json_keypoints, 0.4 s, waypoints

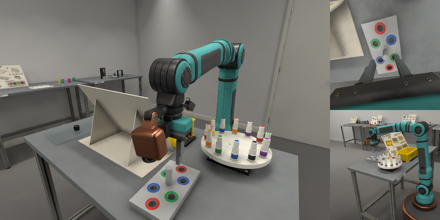R 659 -54 115, 0 0 -100, 5 100 0, 50. Camera 1023 133 386, -83 -46 -31, -49 87 0
{"arm": {"points": [659.4, -53.6, 234.8, 657.6, -88.7, 114.9, 661.2, -18.8, 114.7]}}

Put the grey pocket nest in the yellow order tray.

{"arm": {"points": [662.7, -53.2, 172.2, 660.5, -88.3, 52.3, 664.6, -18.4, 52.2]}}
